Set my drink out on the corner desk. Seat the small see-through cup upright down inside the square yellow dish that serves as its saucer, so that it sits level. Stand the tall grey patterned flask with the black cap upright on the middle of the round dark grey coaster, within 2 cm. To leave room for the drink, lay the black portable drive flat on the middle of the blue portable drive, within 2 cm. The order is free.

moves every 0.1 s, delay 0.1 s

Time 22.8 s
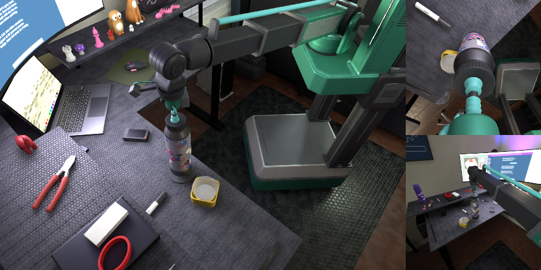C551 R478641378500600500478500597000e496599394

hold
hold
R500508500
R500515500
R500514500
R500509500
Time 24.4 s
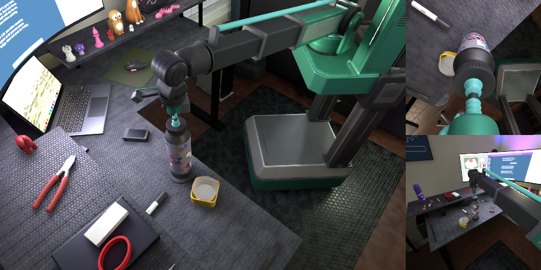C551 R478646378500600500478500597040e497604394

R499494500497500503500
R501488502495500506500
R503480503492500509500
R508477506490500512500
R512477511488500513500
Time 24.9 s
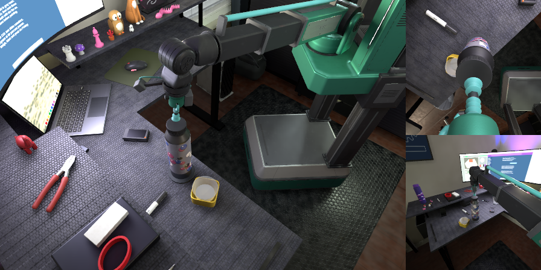C551 R479639379489599490477507597040e501599398

R516480515488500514500
R519482517487500514500
R521485518487500514500
R521488519488500514500
R520490518489500513500
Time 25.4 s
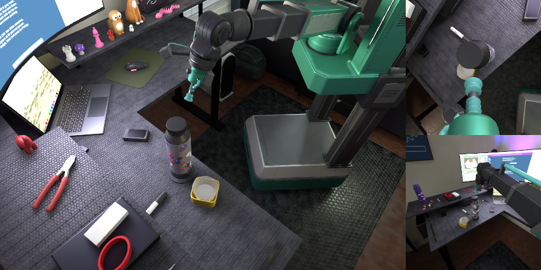C551 R489629387464588469473523594040e522594416

R518492516490500512500
R515494513491500509500
R510497509494500506500
R505499505497500504500
R502500502
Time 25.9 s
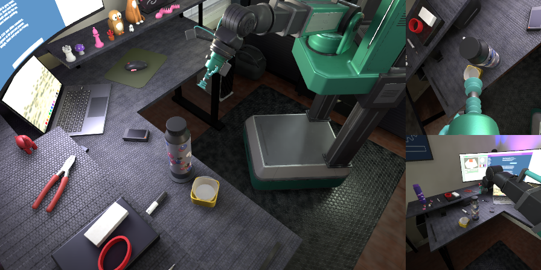C551 R497625394450575456469531590040e538597430

hold
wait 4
R500502500
hold
hold
hold
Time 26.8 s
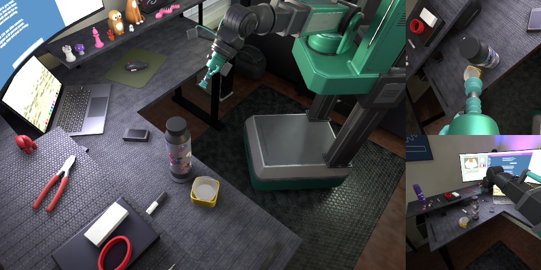C551 R497625394450574456469531590040e539598431

hold
hold
hold
hold
hold
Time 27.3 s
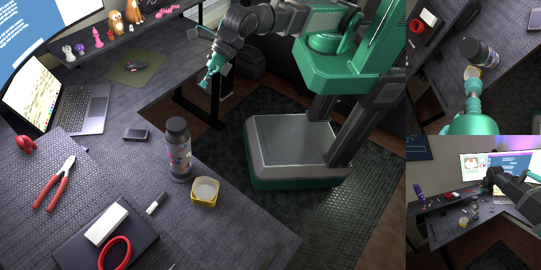C551 R497625394450574456468531590040e539598431

hold
hold
hold
hold
hold
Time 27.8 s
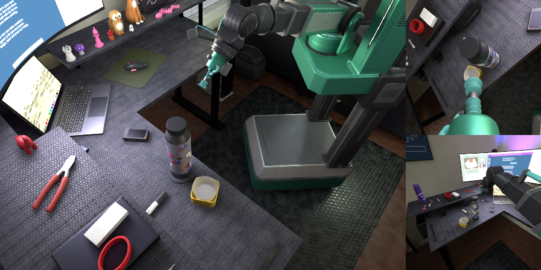C551 R497625394450574456468531590040e539598431

done
